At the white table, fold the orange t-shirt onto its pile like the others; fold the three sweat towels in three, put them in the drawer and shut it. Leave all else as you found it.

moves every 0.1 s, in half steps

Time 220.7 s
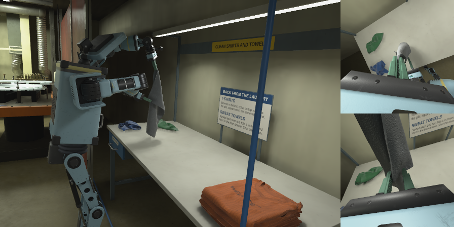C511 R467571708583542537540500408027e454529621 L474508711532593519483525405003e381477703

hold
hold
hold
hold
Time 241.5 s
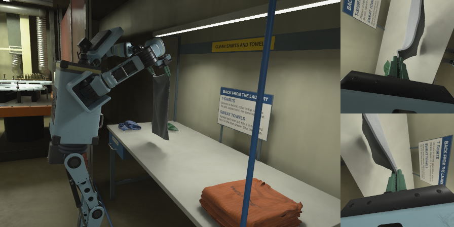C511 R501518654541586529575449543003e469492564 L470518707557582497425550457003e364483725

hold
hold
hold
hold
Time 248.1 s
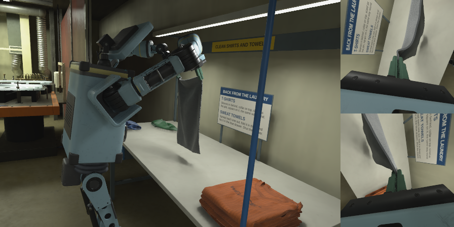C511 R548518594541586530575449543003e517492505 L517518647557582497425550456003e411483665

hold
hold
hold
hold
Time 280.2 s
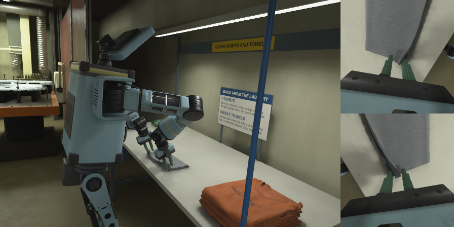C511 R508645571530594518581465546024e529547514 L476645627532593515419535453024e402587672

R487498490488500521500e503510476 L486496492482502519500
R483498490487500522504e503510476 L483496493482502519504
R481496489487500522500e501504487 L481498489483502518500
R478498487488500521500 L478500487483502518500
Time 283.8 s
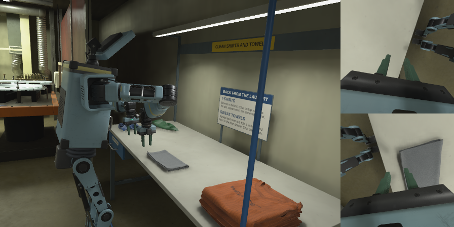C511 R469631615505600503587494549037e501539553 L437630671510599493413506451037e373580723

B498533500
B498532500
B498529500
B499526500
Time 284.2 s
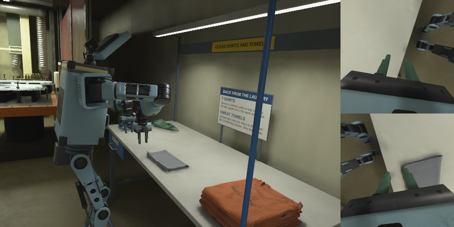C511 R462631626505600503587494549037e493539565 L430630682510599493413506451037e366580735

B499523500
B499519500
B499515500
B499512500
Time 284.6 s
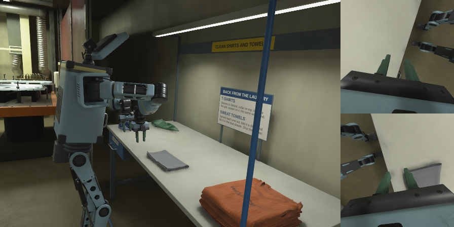C511 R458631633505600503587494549037e488539572 L426630689510599493413506451037e361580742

B500508500
B500504500
hold
hold
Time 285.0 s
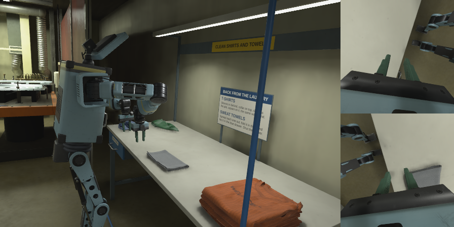C511 R457631634505600503587494549037e487539574 L425630690510599493413506451037e360580744

hold
hold
hold
E510500
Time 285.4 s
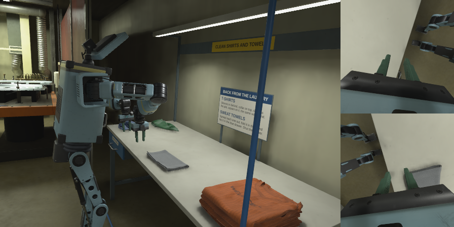C511 R457631634505600503587494549037e487539574 L425630690510599493413506451037e360580744

E534500
E568500
E600500
E619500
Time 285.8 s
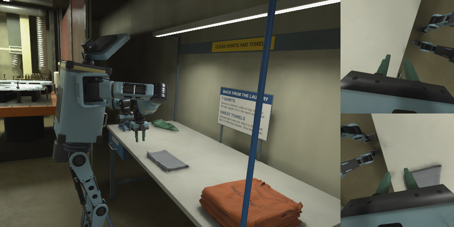C511 R457631634505600503587494549037e487539574 L425630690510599493413506451037e360580744

E621500
E604500
E573500
hold
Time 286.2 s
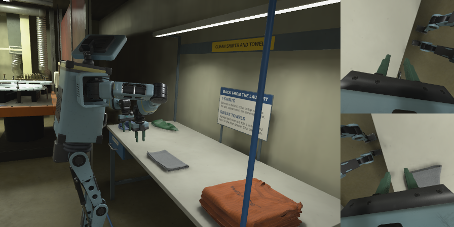C511 R457631634505600503587494549037e487539574 L425630690510599493413506451037e360580744

hold
hold
hold
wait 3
E489499
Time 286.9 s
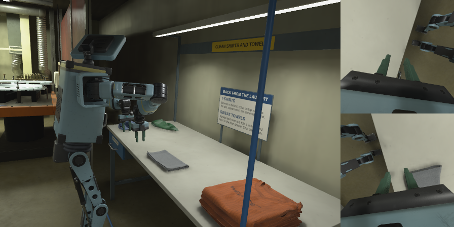C511 R457631634505600503587494549037e487539574 L425630690510599493413506451037e360580744

E465497
E432494
E406491
E397490
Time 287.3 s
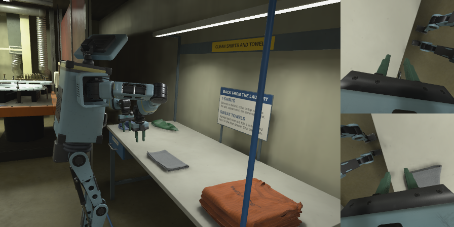C511 R457631634505600503587494549037e487539574 L425630690510599493413506451037e360580744

E410492
E441495
hold
hold
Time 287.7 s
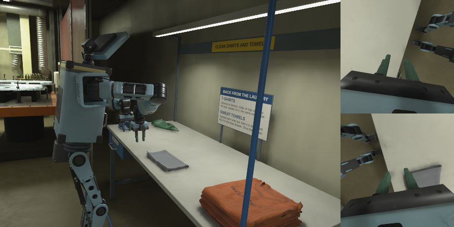C511 R457631634505600503587494549037e487539574 L425630690510599493413506451037e360580744

hold
hold
hold
hold
L495490517503508500500
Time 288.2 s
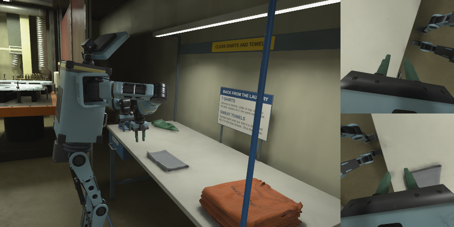C511 R457631634505600503587494549037e487539574 L425630690510599493413506451037e360580744

L492480536504516501500
L488474549504522501500
L487474550504524501503
L487472553507526501500
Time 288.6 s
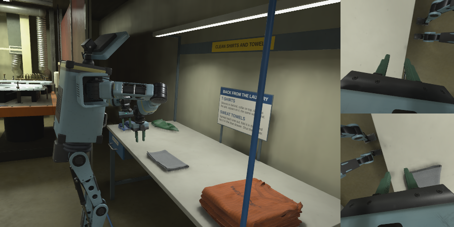C511 R457631634505600503587494549037e487539574 L423624700509599495406507466040e355574748

L489470557507528501500
L487470561507530501500
L486472563509530502500
L486472566509530502500
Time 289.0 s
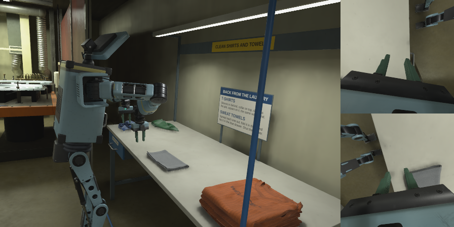C511 R457631634505600503587494549037e487539574 L420618712508600499401507486040e349567752

L486474566509532502503
L488476567509534502500
L488480567507534501503
L491484567506534503500
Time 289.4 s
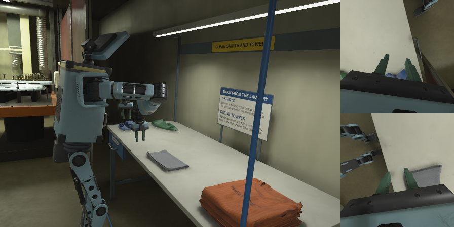C511 R457631634505600503587494549037e487539574 L417613728506600502401506513044e342560755

L489486566504536504500
L491488567503536503500
L490490564500536503500
L490490564500536503500
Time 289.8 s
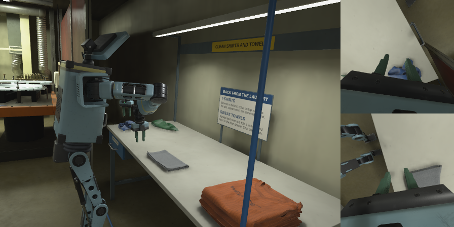C511 R457631634505600503587494549037e487539574 L415610742505600502408504539044e336556756

L493490561500534503500
L493492561500534503500
L493492561500534503500
L493494556500532503500
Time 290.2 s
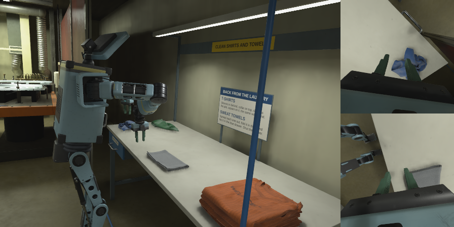C511 R457631634505600503587494549037e487539574 L414608755503600500421502561044e334553756

L494494554502532504500e500486503
L495496553503532503500
L495496550501530501500
L495498544500526503500
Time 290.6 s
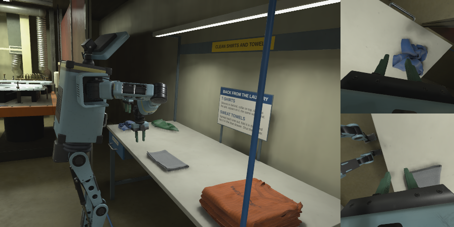C511 R457631634505600503587494549037e487539574 L413607766501600500437501577044e334551757

L496498543500524503503
L499498537500524503500
L499498531501520501500
L499500518501512501500
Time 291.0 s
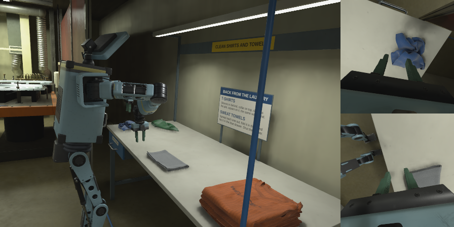C511 R457631634505600503587494549037e487539574 L412607773500600500449500586047e336551757

L499500507500504500500
hold
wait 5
L501500499
hold
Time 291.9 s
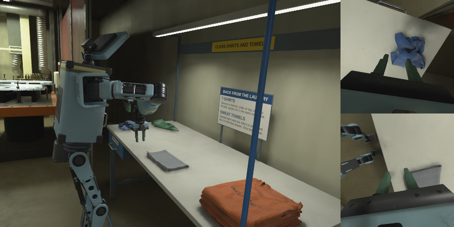C511 R457631634505600503587494549037e487539574 L412607774500600500450500587047e336551757

hold
hold
L504504493507504504497
L509508487516506506500
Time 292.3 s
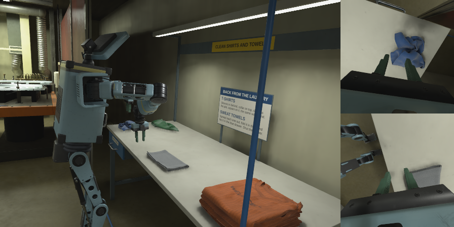C511 R457631634505600503587494549037e487539574 L413608773498600504452496588044e336551757

L513510482520508508500
L512510484520510508500
L510512482523512507500
L510516482524512509496
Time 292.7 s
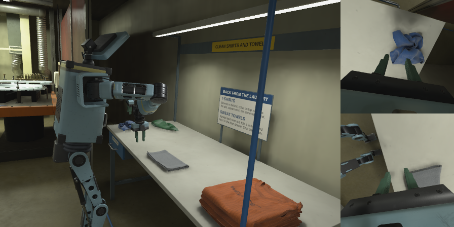C511 R457631634505600503587494549037e487539574 L415610769494598521459479589040e340553757

L512516484526512510500
L512518487527512511500
L508518491529512510500
L505520494530512511496
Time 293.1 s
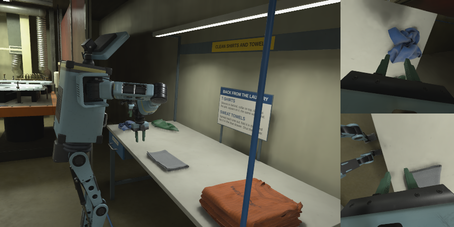C511 R457631634505600503587494549037e487539574 L417614767489590541469458585036e346556756

L504518498530512511500
L503520503530514511500
L500520506529514513500
L499522507527514511497
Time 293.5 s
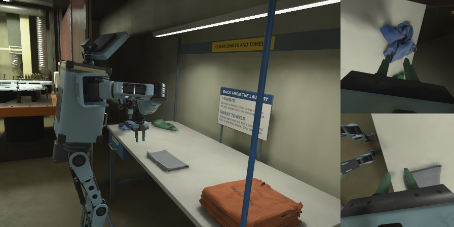C511 R457631634505600503587494549037e487539574 L418618767487578561482437576033e351559755

L499522507529512510500e519510493
L497524506529512510500e524504495
L499522507526512510500e525500496
L498524509525512512500e527498497
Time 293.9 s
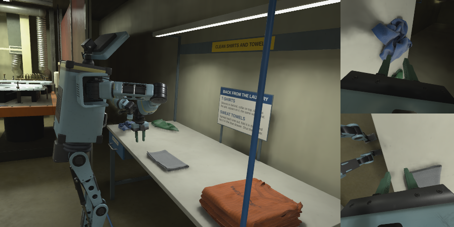C511 R457631634505600503587494549037e487539574 L417623769487564576493423564033e356561753

L498520509523510510500e528496496
L496520507523510507496e527496494
L496520507520508508500e527496494
L496518507516508506500e527496494
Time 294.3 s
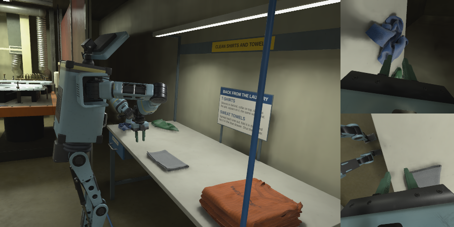C511 R457631634505600503587494549037e487539574 L417627771490548587503413548029e362560752

L497510506510504504500
hold
hold
hold
L499506504503502500500
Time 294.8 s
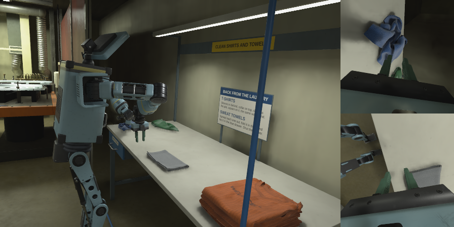C511 R457631634505600503587494549037e487539574 L417628771491545589504411546029e364560752

L496510510504504498500e504496501
L494514516507504498500e506494500
L494512519508504497500e506498500
L495514523511504497500e501504499
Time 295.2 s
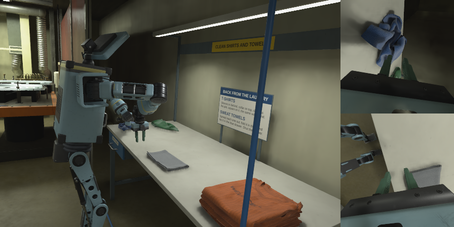C511 R457631634505600503587494549037e487539574 L416630774494540591504409541029e365559752

L494516524511504497500e499508499
L496512529
L494514530
L496514531500502500500
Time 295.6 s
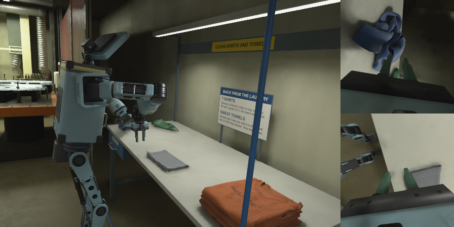C511 R457631634505600503587494549037e487539574 L415633781496536593503407536029e364561751

L499514531
L500512530
L501508525
L499504516
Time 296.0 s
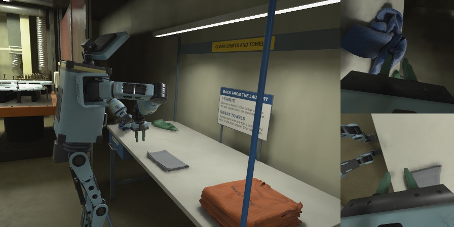C511 R457631634505600503587494549037e487539574 L415636787497536593504407536029e363561751

hold
hold
hold
L500496500
L499492504
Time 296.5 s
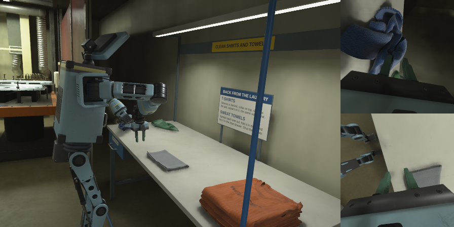C511 R457631634505600503587494549037e487539574 L415636787497536593504407536029e363561752

L499494510
L499500513
L500502508
hold
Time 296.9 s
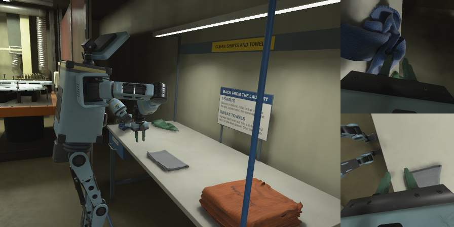C511 R457631634505600503587494549037e487539574 L414635790497536593504407536029e362561752

L500500500
hold
L501498496
L502490474
L502482453
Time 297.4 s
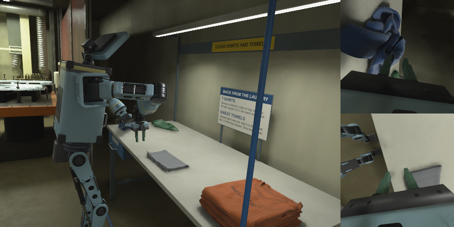C511 R457631634505600503587494549037e487539574 L414634786497536593504407536029e362560752

L501482455492500500500
L497486465483500501503
L494488473477502501500
L494490473475504501500
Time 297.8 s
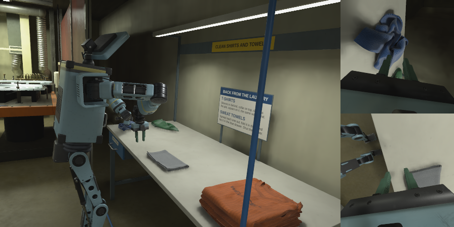C511 R457631634505600503587494549037e487539574 L414631778498548588505412548032e359557754

L496488475472504501500
L495490476469502502500
L495492479466502502500
L495494479466504502503e468470509
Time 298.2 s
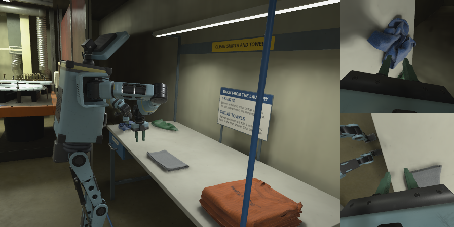C511 R457631634505600503587494549037e487539574 L413629773499567574507426567032e352552756

L495494482466504502500
L494498483466504502500
L492502485466504502500
L491504486466504502500
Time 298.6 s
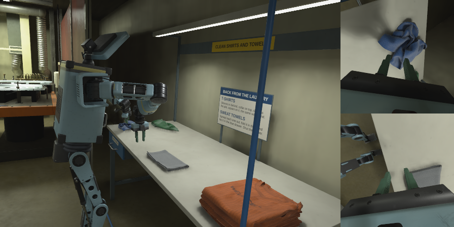C511 R457631634505600503587494549037e487539574 L411629770500584555511445583035e345547757

L489504488466504502500
L489504488466504502500
L491504489467504500500
L490504491469504502503
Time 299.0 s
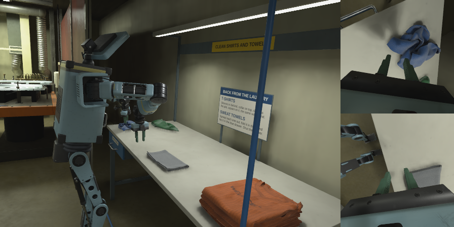C511 R457631634505600503587494549037e487539574 L409630767501595532514468594036e339545758

L491504492469502502500
L493502493472502501500
L491504495473504500500
L490504496475504501500
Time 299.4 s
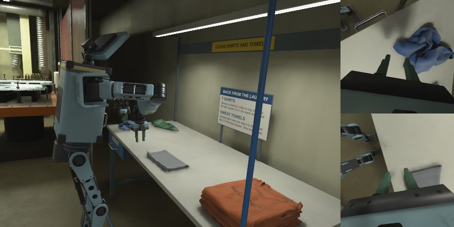C511 R457631634505600503587494549037e487539574 L407630766501599512516488598038e336544758

L491504498477502501500
L493504499480502501500
hold
hold
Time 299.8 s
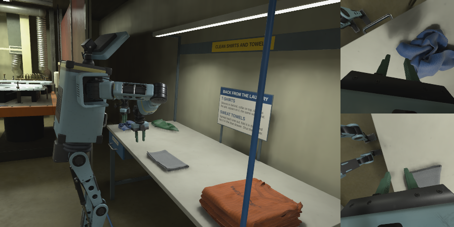C511 R457631634505600503587494549037e487539574 L406631766500600500517500598038e335545757

L501500499500500500500
hold
L500502500
L499512501500496500500
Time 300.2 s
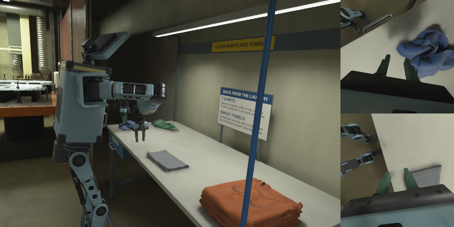C511 R457631634505600503587494549037e487539574 L406631765500600500517500599038e335545757

L499524501500490500497
L499534501500486500500
L499540501500486500500
L499544501500484500500
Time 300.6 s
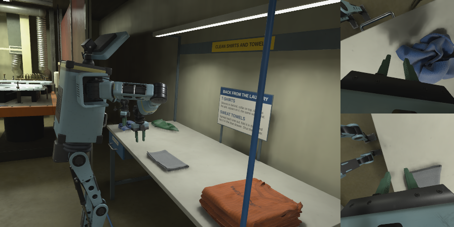C511 R457631634505600503587494549037e487539574 L406638766500600500509500600035e337547757

L499544501500484500500
L499544501500488500500e517512499
L497542500e518512498
L500538500e515514498
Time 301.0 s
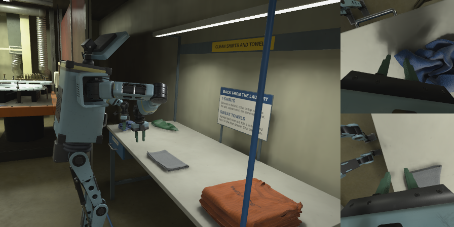C511 R457631634505600503587494549037e487539574 L406648766500600500500500600035e340550757

L500532500
L499522499
hold
hold
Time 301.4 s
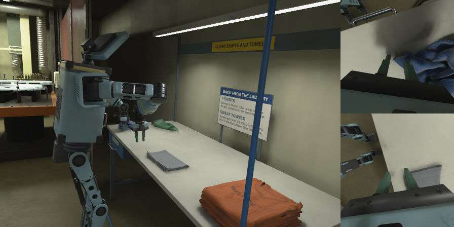C511 R457631634505600503587494549037e487539574 L406651766500600501500499600035e342552757

L500508500497500500494
L499506501497500500489
L499506504
L497506503497500500494
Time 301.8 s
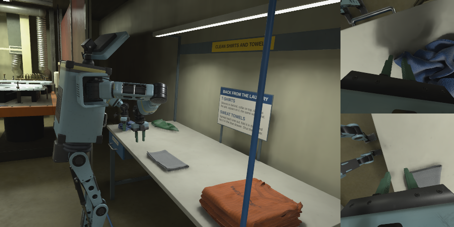C511 R457631634505600503587495549037e487539574 L406650767500600501500499600019e342552757

L499508504
L497508503499500501496
L499506504
L497508503497500500495
